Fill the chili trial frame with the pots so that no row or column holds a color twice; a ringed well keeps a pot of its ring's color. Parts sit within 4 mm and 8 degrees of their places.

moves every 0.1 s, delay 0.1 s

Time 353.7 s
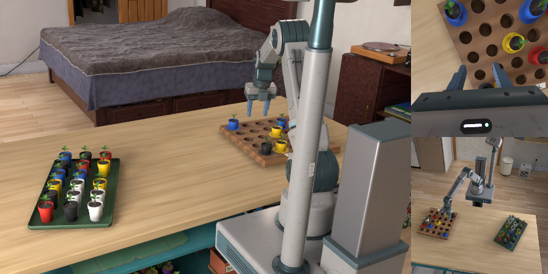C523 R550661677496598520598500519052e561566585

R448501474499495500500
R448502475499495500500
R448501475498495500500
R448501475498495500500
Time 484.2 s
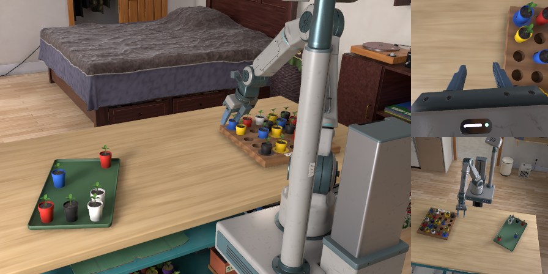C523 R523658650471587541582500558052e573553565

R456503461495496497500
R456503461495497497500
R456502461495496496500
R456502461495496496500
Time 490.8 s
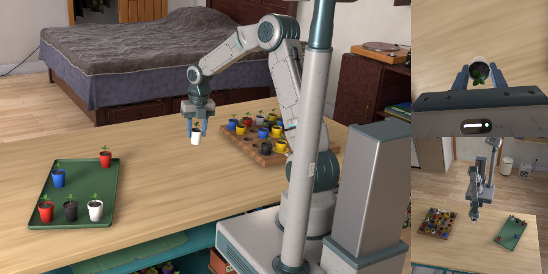C523 R502665641497600508597501526040e553563578

R541493542500510500500
R541493542500510500500
R541493541501510499500
R541492542501510499500
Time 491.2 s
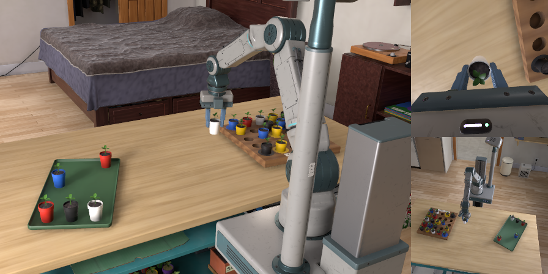C523 R518662659499600508599500512040e558566584

R541493542500510500500
R542493542500510500500
R542493541500509500500
R541493541501509500500
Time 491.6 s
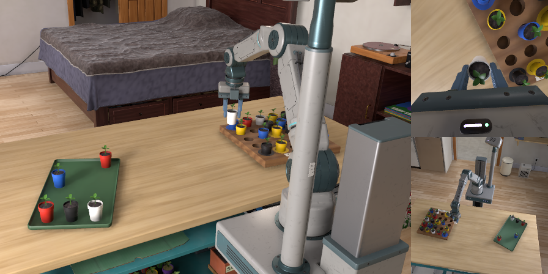C523 R535659677500600508600500498040e563572593

R541494542501510500500
R541498542500510500500
R541504540500510500500
R534521534500508500500
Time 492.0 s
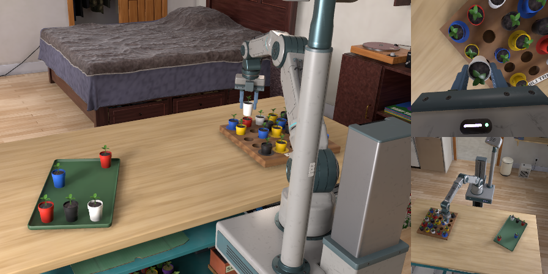C523 R552659694501600508599500484040e567585604

R525535526501506500500
R513541514e508525515
R504536505
R500522500
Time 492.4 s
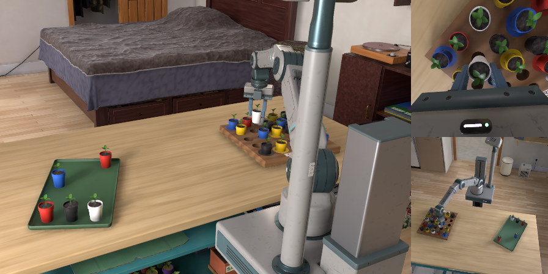C523 R559673701501600509598500479040e570596611

R499508499500500500500
hold
hold
R498508500
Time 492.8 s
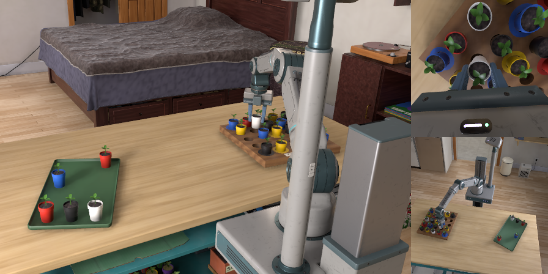C523 R558675701502600509598500479040e570596611

R496517499
R496522499
R498519499500500500511
R500512499
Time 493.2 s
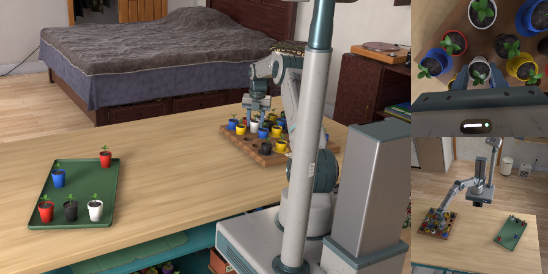C523 R557683701501600508598500479051e569599612

R501505500
hold
R500500500
hold
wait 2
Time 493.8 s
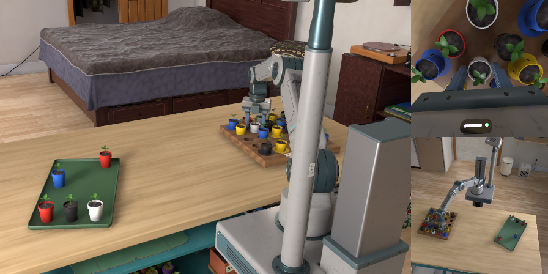C523 R557684701501600508598500479051e569599613

R500481500
R499463500
R495449497501499500500
R487451492501497500500
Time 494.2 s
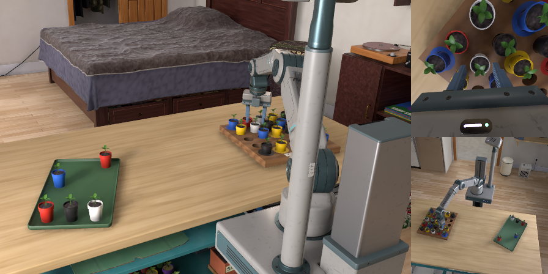C523 R557672700501600509598500479051e569594610

R473460483501494499500
R461474475502492499500
R452488471502490499500
R451496470502490500500
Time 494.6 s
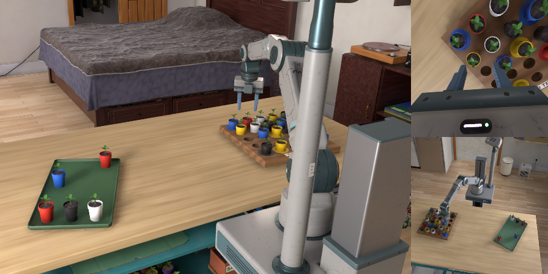C523 R542660691501599512599500490051e563582601

R450500470503489500500
R450501470503489500500e486481481
R449501469503489500500e486485483
R450502469502489500500
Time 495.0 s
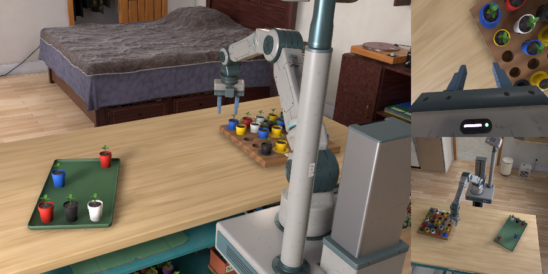C523 R522660678499599516600500505051e557574593

R450501469502490500500
R450500470503490500500
R450501470503489501500
R450501469503489501500
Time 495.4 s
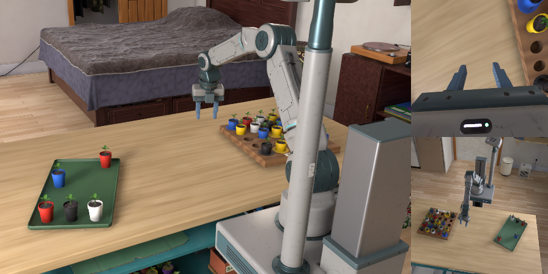C523 R501661665496598520598500520051e550570586

R450501469503489501500
R449501470503489501500
R450501470502489501500
R450501470502489501500
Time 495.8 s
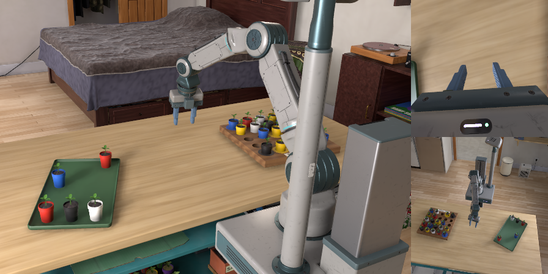C523 R481661652491597523594500535051e542569581

R450501469503490501500
R449501469503490501500
R449501469503489502500
R449502470502489502500e481507495
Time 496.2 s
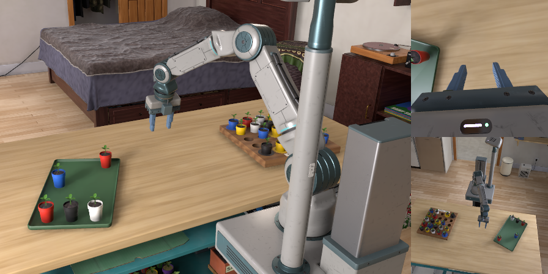C523 R463662640487596524588500547051e536569577

R450502470502489502500e480508496
R450502470502489502500e478509494
R449501469503489502500e476510492
R449501469503489502500
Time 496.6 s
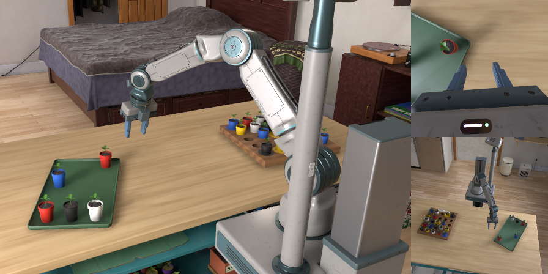C523 R440662625480595525578500562051e524574574

R449501469502489502500
R450501470502490502500
R449501469502490503500
R449501469502489503500
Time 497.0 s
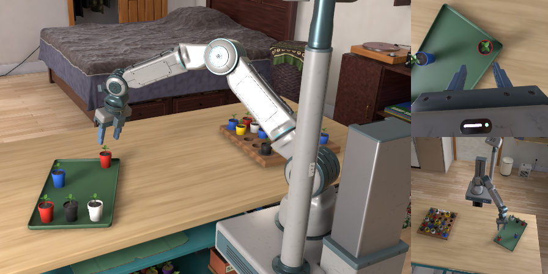C523 R419663612474593524568500573051e513580570

R449501469502489503500
R449502470502489503500
R449505469502489503500
R452509471502490503500
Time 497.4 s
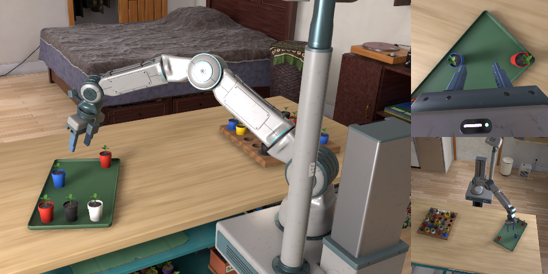C523 R398664599467592522556500583051e501591565

R463517477502492502500
R475521485501495502500
R488516494500497501500
hold
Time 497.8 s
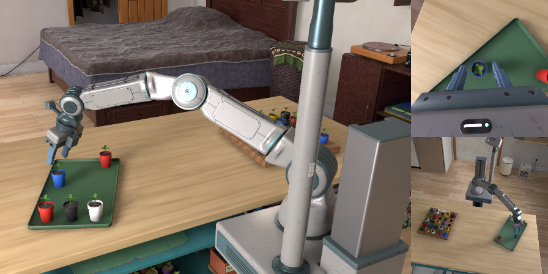C523 R387671591463591520549500587051e493602562

hold
R501499500
R501503500
R503519499
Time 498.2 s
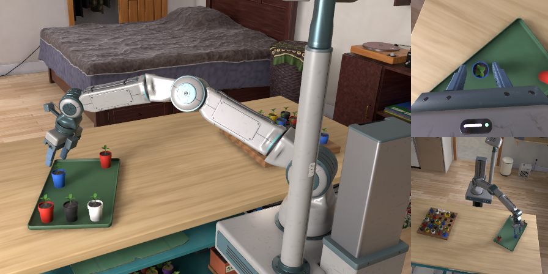C523 R387671591463591520548500588051e493602562

R504535499
R503537499
R501527500
R501513500
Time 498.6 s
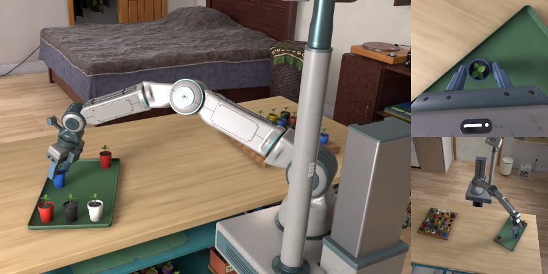C523 R388684591463591520548500588051e493605562

hold
hold
R500500500500500500460
R500500500500500500460
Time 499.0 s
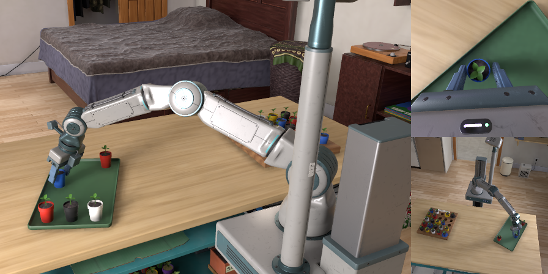C523 R388686591463591520548500588041e492606563

R500500500500500500460
hold
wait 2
R506484502500501500500e507488503
R514470505500502500500e515475505
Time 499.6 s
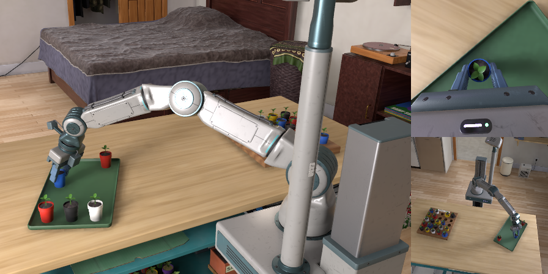C523 R388684591463591520549500587040e493605563

R530467512501503500500
R544479518500504500500
R552489522500505500500
R555494523500506500500
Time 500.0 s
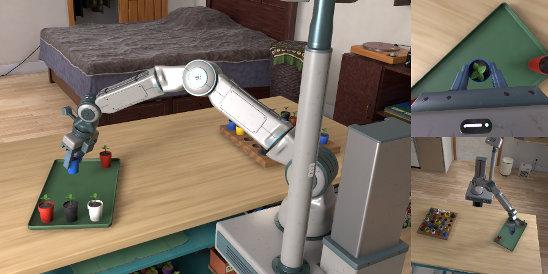C523 R404674598464590523553500584040e505588566

R555498522500506499500
R554499522500505499500
R554499523500505499500
R554498523499506500500
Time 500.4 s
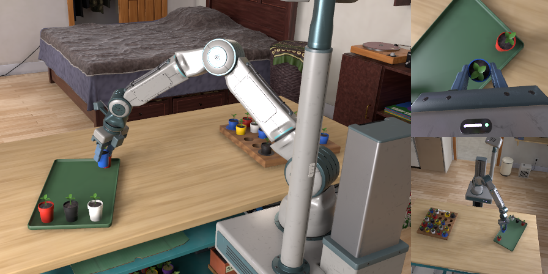C523 R426674608466590526560500580040e518575568

R555498523499506500500
R555499523500506500500
R554499523500505499500
R554499522500505499500e531486505
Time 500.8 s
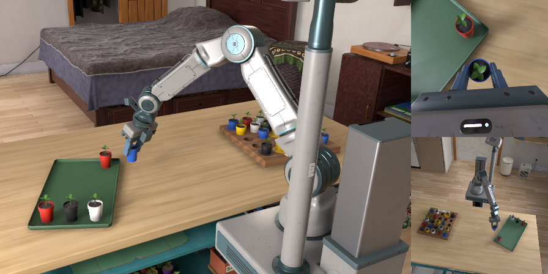C523 R448673618468590528566500575040e530567570

R554499523500505500500e531487505
R555499523500506500500e530488504
R554498522500506500500
R554499522500506500500
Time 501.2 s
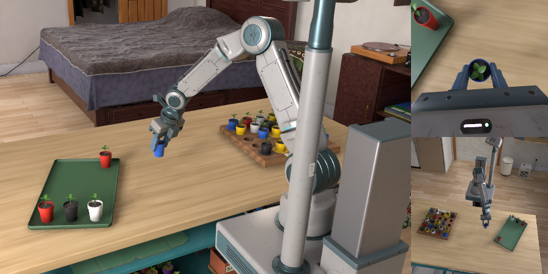C523 R471673628470590531572500569040e543562572

R554499522500506500500
R554499523500506499500
R554499523500505499500
R554499523500505500500
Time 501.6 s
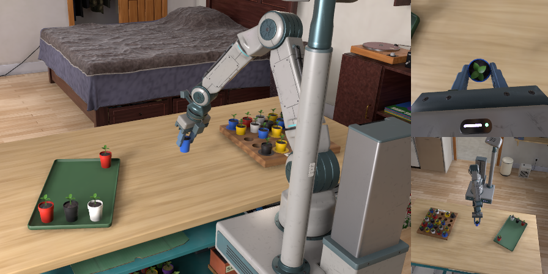C523 R493672638473591533577500563040e555559573

R555498523500506500500
R554499522499506500500
R554499522500505500500
R554499523500505500500
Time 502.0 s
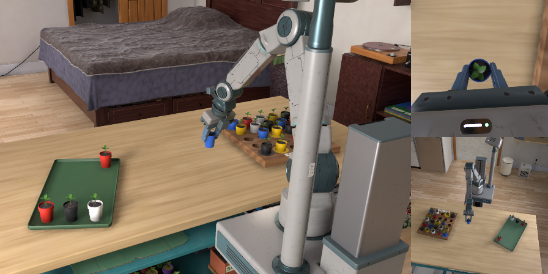C523 R515672648476591535582500557040e568559576

R554498523500506500500
R554499523500506500500
R554499523500506500500
R554499522500505500500e533507505
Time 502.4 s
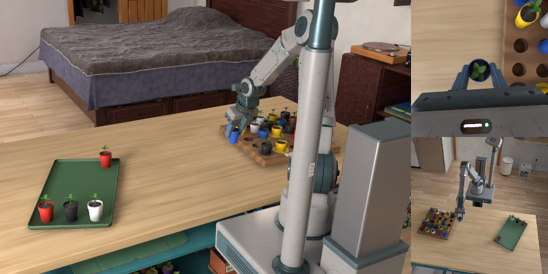C523 R537671658478591536586500550040e580560578

R554498523500505500500e533508504
R555498523500506500500e531509504
R554498523500506500500
R554499522501506500500
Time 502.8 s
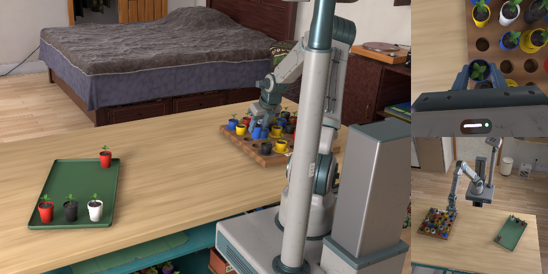C523 R560671668481591538590501543040e593564580

R554501523501506500500
R552502522500505500500
R544507519500504500500
R533510514500503500500
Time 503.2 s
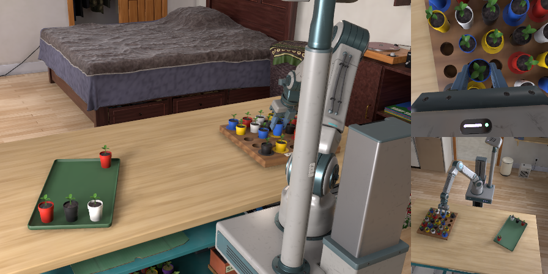C523 R580672677484591539593501537040e603569583

R517508507
R506503502500501499500
hold
hold
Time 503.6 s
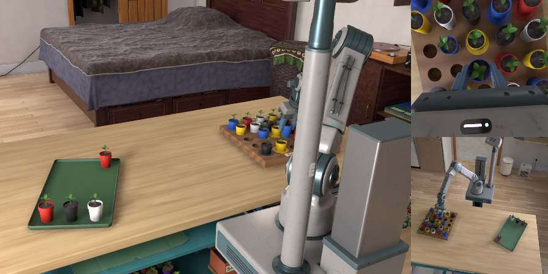C523 R585674679485591539594500535040e605571584

R501509501
R502519502
R501525501
R500523500500500500512
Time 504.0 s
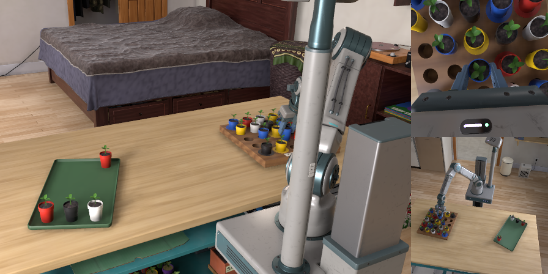C523 R585680680485591539594500535040e605574587

R500514499
hold
R500500500
hold
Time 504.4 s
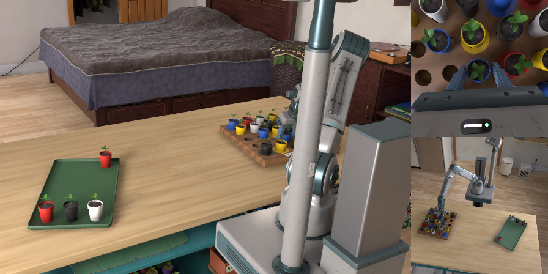C523 R585684680485591539594500535052e605575589

hold
R500482500
R499463500
R497448499
R491448497500499500500
